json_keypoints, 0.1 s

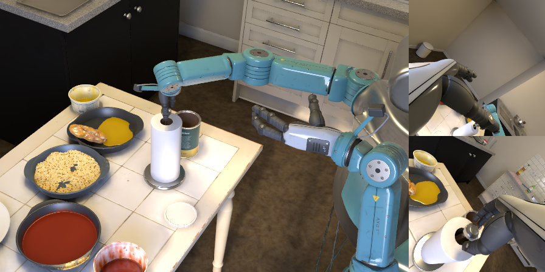R 569 -475 1033, 0 0 -100, -39 -92 0, 48, tips 14 15 125, 21 78 126, 4 78 125. L 469 63 1426, 0 -100 0, -99 0 12, 96, tips 15 12 123, 21 -106 124, 4 -106 125. Camera 900 816 2040, -26 -72 -64, -96 28 6
{"right": {"points": [569.3, -474.6, 1152.8, 582.6, -443.4, 1032.8, 556.2, -506.4, 1032.9], "thumb": [14.3, 14.8, 124.7], "index": [21.5, 78.3, 125.9], "middle": [4.5, 77.9, 125.4]}, "left": {"points": [469.0, 183.5, 1426.2, 411.4, 63.4, 1433.1, 526.5, 63.5, 1418.7], "thumb": [15.1, 11.9, 123.1], "index": [21.2, -105.6, 124.3], "middle": [4.1, -106.1, 125.3]}}

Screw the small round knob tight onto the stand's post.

{"right": {"points": [569.2, -474.7, 1159.3, 582.3, -440.8, 1039.2, 556.4, -509.1, 1039.4], "thumb": [15.3, 10.9, 124.7], "index": [21.5, 82.2, 125.9], "middle": [4.5, 82.3, 125.4]}}
